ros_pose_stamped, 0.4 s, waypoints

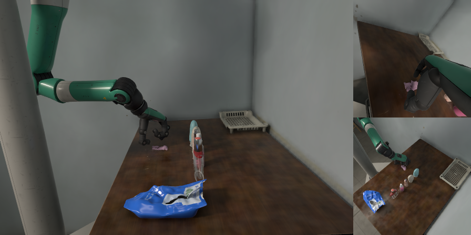R 287 -139 28, 0 0 -100, 100 -9 0, 29, tips 24 24 133, 25 92 135, 9 54 93. Camera -293 -857 385, 68 69 -27, 70 -71 -5
pose: {position: {x: 0.2872, y: -0.1386, z: 0.0276}, orientation: {x: 0.738, y: 0.675, z: 0.001, w: 0.001}}
gripper: {position: 0.0290}
thumb: {thumb_x: 0.0244, thumb_y: 0.0240, thumb_z: 0.1331}
index: {index_x: 0.0247, index_y: 0.0923, index_z: 0.1351}
middle: {middle_x: 0.0087, middle_y: 0.0544, middle_z: 0.0929}

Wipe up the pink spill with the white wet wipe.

pose: {position: {x: 0.2879, y: -0.1385, z: 0.0053}, orientation: {x: 0.738, y: 0.675, z: -0.003, w: -0.002}}
gripper: {position: 0.0289}
thumb: {thumb_x: 0.0245, thumb_y: 0.0237, thumb_z: 0.1331}
middle: {middle_x: 0.0088, middle_y: 0.0544, middle_z: 0.0930}
